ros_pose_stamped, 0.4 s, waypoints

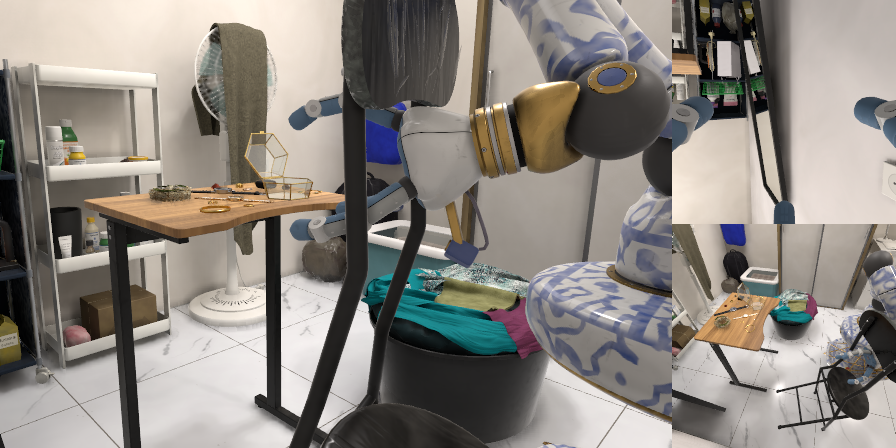R 293 454 811, 88 37 -29, -20 85 48, 111, tips 0 -63 146, 54 32 147, -55 32 147. Base. Camera -38 794 875, 66 -72 -21, -74 -68 2
pose: {position: {x: 0.2932, y: 0.4536, z: 0.8108}, orientation: {x: 0.053, y: 0.801, z: 0.267, w: 0.533}}
gripper: {position: 0.1106}
thumb: {thumb_x: 0.0000, thumb_y: -0.0634, thumb_z: 0.1464}
index: {index_x: 0.0543, index_y: 0.0319, index_z: 0.1470}
middle: {middle_x: -0.0549, middle_y: 0.0320, middle_z: 0.1467}
base: {forward: 0.0000, left: 0.0000, turn_left: 0.000}

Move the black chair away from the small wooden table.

pose: {position: {x: 0.2345, y: 0.4867, z: 0.8104}, orientation: {x: 0.118, y: 0.812, z: 0.206, w: 0.533}}
gripper: {position: 0.1112}
thumb: {thumb_x: 0.0000, thumb_y: -0.0640, thumb_z: 0.1462}
index: {index_x: 0.0545, index_y: 0.0321, index_z: 0.1470}
middle: {middle_x: -0.0551, middle_y: 0.0322, middle_z: 0.1467}
base: {forward: 0.0000, left: 0.0001, turn_left: 0.000}
